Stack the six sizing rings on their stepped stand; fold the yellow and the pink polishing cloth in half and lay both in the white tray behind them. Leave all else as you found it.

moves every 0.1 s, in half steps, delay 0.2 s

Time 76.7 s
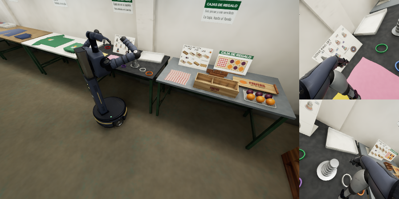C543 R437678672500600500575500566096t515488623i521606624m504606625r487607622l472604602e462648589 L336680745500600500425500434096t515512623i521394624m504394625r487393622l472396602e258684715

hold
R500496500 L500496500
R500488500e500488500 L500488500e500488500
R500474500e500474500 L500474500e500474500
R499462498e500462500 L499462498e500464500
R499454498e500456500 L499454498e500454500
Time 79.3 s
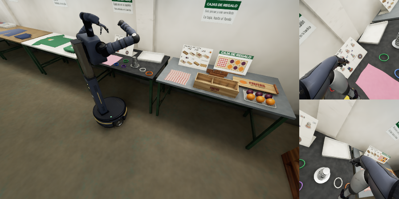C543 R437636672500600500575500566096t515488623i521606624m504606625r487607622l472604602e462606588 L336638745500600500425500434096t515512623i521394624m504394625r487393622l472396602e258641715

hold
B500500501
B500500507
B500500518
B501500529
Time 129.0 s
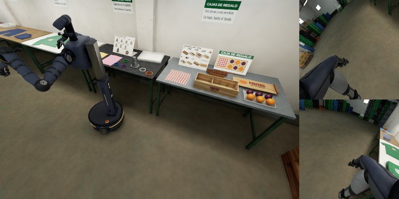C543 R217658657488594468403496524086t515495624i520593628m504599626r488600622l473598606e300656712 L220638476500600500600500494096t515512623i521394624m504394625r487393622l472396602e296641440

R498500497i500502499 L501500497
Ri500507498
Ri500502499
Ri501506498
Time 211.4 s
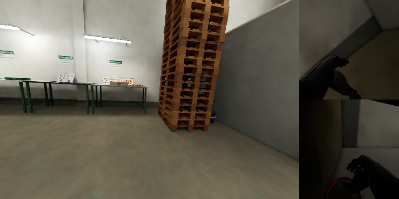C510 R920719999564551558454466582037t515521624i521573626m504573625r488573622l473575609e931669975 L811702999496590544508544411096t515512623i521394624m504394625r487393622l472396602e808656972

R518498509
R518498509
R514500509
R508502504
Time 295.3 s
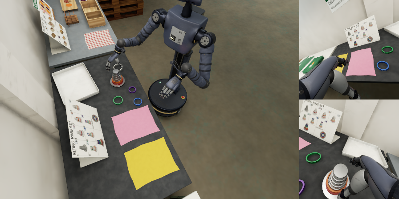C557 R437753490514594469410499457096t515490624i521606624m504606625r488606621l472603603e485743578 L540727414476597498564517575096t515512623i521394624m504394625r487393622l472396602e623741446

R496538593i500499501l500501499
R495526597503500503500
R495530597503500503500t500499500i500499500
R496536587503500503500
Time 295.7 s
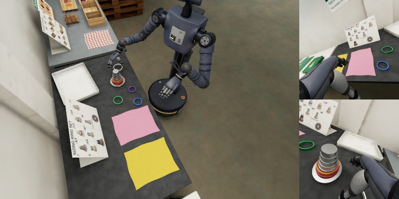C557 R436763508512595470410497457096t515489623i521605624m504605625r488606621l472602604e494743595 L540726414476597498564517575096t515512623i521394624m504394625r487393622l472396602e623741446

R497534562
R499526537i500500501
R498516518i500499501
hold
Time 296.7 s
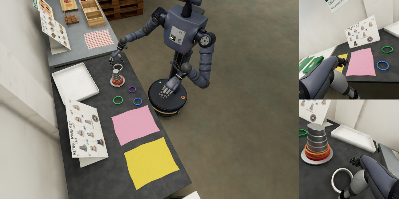C557 R435772526510595472410497457096t515488623i521605625m504605625r488606621l473600604e504739611 L540726414476597498564517575096t515512623i521394624m504394625r487393622l472396602e623741446

R500544500
R500542500
R500534500
R500526500
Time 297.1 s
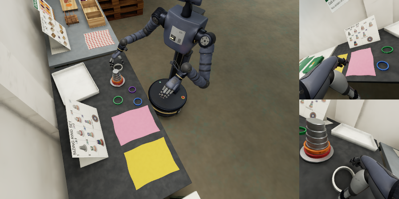C557 R435778526510595472410497457096t515488623i521605625m504605625r488606621l473601604e505740610 L540726414476597498564517575096t515512623i521394624m504394625r487393622l472396602e623741446

R502514501
hold
R500500500
Rt500509501i500496501m500495500r500495500l500495502
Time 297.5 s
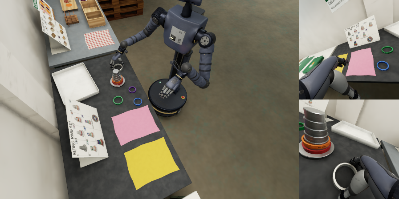C557 R435783526510595472410497457096t515488623i521605625m504605625r488606621l473601604e507741609 L540726414476597498564517575096t515512623i521394624m504394625r487393622l472396602e623741446

Rt500510501i500488501m500487500r500487500
Ri500487500m500487500l499495503
Rt500506500m500494500r500494500l499498501
Rt500504501i500501500r500494500l499499501
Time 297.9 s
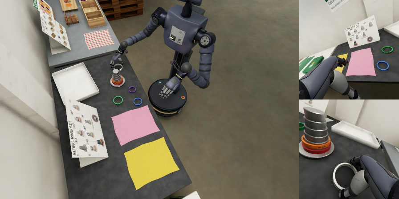C557 R435783526510595472410497457086t515496624i521597626m504597625r488599621l473594607e507741609 L540726414476597498564517575096t515512623i521394624m504394625r487393622l472396602e623741446

R502500501500500500500t500510501i500498501m500499500
Rt500515502i499494502m500497501
R500500500t500518501i499490501m500495500r499499501
Rt500516501i499489502m500494500
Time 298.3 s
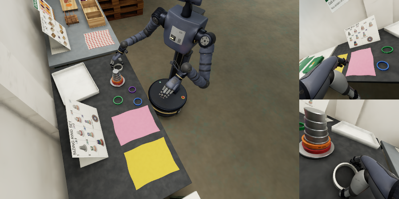C557 R435783526510596472410496457084t515498624i521597625m504595625r488593621l473591609e507741609 L540726414476597498564517575096t515512623i521394624m504394625r487393622l472396602e623741446

Rm500493500
hold
hold
R500488500
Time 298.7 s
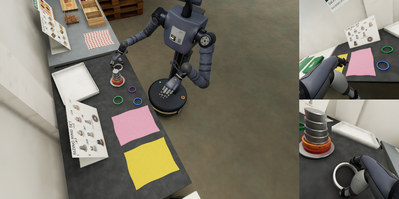C557 R435783526509596472410496457082t515499624i521597626m503595625r488592622l473590609e507741609 L540726414476597498564518575096t515512623i521394624m504394625r487393622l472396602e623741446

R500474500
R498472499t501515501i500490501m501495500r500498500
R500478500
R500486500
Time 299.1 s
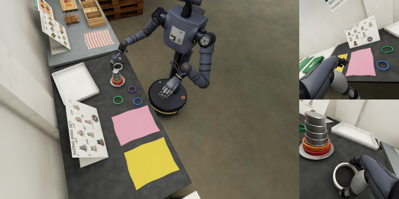C557 R435780526510596472410496457082t515499624i521597626m503595625r487593622l473590609e506741610 L540726414476597498564517575096t515512623i521394624m504394625r487393622l472396602e623741446

R500492500
hold
hold
hold
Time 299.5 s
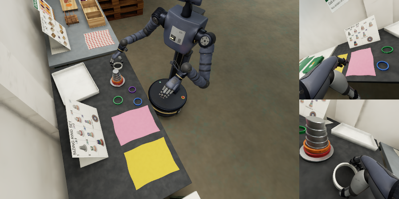C557 R435777526510595472410497457082t515499624i521597625m504595625r487591622l473591609e505740610 L540726414476597498564517575096t515512623i521394624m504394625r487393622l472396602e623741446

R501470496
R502440488
R502422473500496500500
R502418459500494500500
R503414451502492501500
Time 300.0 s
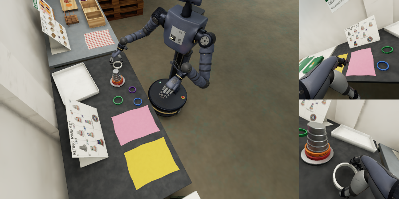C557 R435771525510595472410496457082t515499624i521597625m504595625r487591622l473591609e503739610 L540726414476597498564517575096t515512623i521394624m504394625r487393622l472396602e623741446

R504416447501492498500
R504422440501492498500
R504430434501492498500
R505444422501490498500
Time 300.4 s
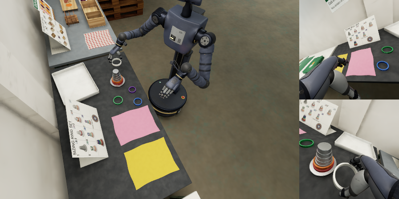C557 R436754515511596473412497452082t515499624i521597625m504595625r487591622l473591609e491737604 L540726414476597498563517575096t515512623i521394624m504394625r487393622l472396602e623741446

R506462412500488500500
R506482406500486500500
R506496406499486497500
R504506426499490497500
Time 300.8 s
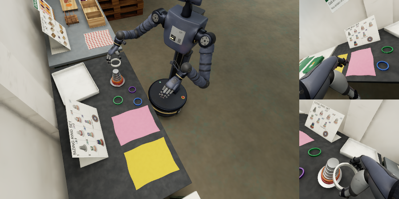C557 R437742499514596475416498446082t515499624i521597625m504595625r487591622l473591609e478735590 L540726414476597498563518575096t515512623i521394624m504394625r487393622l472396602e623741446

R504512453500494500500
R503510476499496502500
R500506492
R501502498
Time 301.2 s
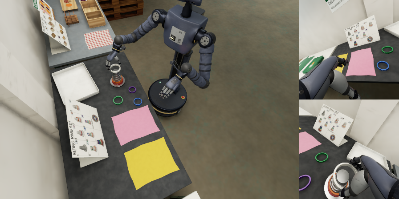C557 R438742483517596476420499440082t515499624i521597625m504595625r487591622l473591609e474735577 L540727414476597498564517575096t515512623i521394624m504394625r487393622l472396602e623741446

hold
hold
R501524498
R499550497498500499500
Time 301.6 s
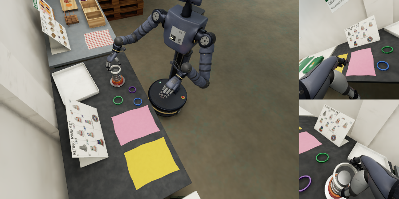C557 R438743482516596476421498439082t515499624i521597625m504595625r487591622l473591609e474735576 L540726414476597498564517575096t515512623i521394624m504394625r487393622l472396602e623741446

R498574499
R498582499
R502572501
R502552501
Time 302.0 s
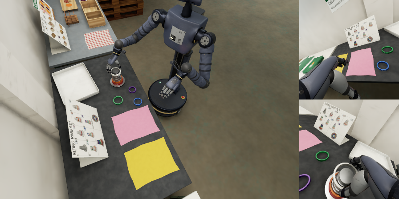C557 R438755482517595475421498439082t515499624i521597625m504595625r487591622l473591609e479739578 L540726414476597498564517575096t515512623i521394624m504394625r487393622l472396602e623741446

R500538500
R500530500
R500522500
R500516500
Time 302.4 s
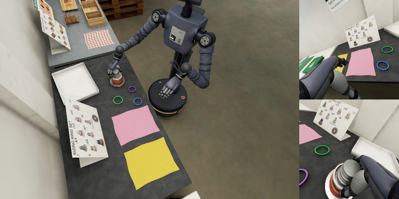C557 R438765482517595475421498439082t515498624i521596626m504595625r487591622l473591609e482741579 L540726414476597498564518575096t515512623i521394624m504394625r487393622l472396602e623741446

R501510498t502516501
hold
hold
hold
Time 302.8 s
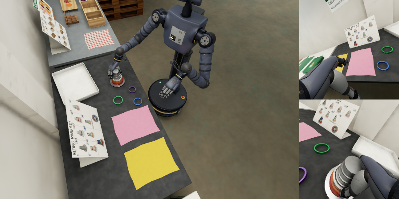C557 R438768482517595475421498439082t515498624i521596626m504595625r487591622l473591609e483741580 L540726414476597498564518575096t515512623i521394624m504394625r487393622l472396602e623741446

Rt502512501i499493501m500497500
Rt501504500i500498500m500499500l500501500
Rt500499500i500501500m500501500r500501500
Rt500498500i500502500m500502500r500503500l500502499
Rt500497500i500503500m500504500r500504500l500503499
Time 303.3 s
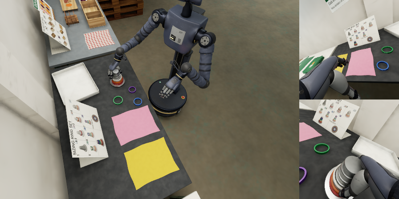C557 R438768482517595475421498439083t515497624i521596625m504595625r487591622l473591609e483741580 L540726414476597498564518575096t515512623i521394624m504394625r487393622l472396602e623741446

Rt500497500i500504500m500505500r500505500l500504498
Rt500494499i500506499m500508500r500511500l499511495
Rt500494499r500510500l500508496
Rt500495499l500507497
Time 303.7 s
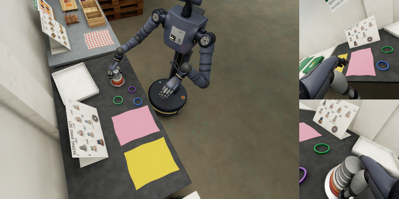C557 R438768482516595475421497439091t515494624i521600625m504598625r487594622l472594607e483742580 L540726414476597498564518575096t515512623i521394624m504394625r487393622l472396602e623741446

Rl500503498
hold
Rt501501500
R500498500t501502500
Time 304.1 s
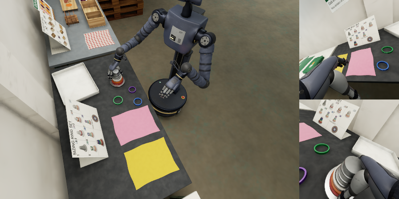C557 R438768482516595475421497439096t515487623i521604624m504604625r487604622l473601604e483742580 L540726414476597498564518575096t515512623i521394624m504394625r487393622l472396602e623741446

R500472500t501503500
R497442501
R497418503t500501501
R498408499t499499501i500497501m500497500r500498500l499501499
